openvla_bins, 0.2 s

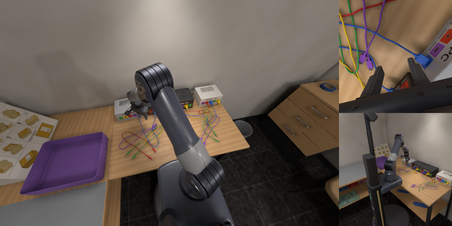R -195 28 831, 2 56 82, -89 -36 27, 50. Base. Head -12 53. Camera 770, 0 -61 -80

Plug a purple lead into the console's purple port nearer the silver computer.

147 137 121 127 163 177 115 128 128 128 128 128
